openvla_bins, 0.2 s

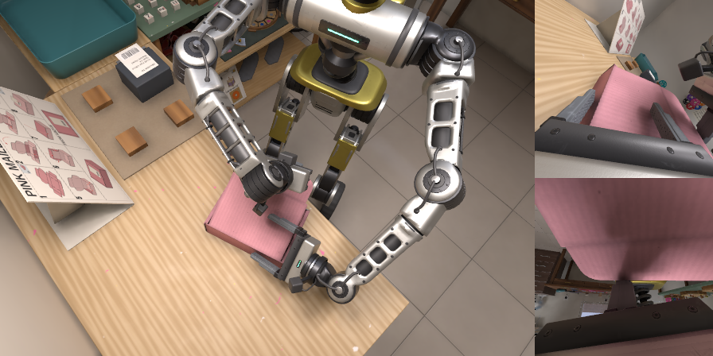R 72 -26 866, 39 -17 91, -89 -32 32, 0. L -6 142 854, -81 -44 39, 39 -90 -21, 97. Base. Camera 920, 7 -43 -90

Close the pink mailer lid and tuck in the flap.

127 133 139 110 123 134 9 128 128 128 128 128 128 224 128 128 128
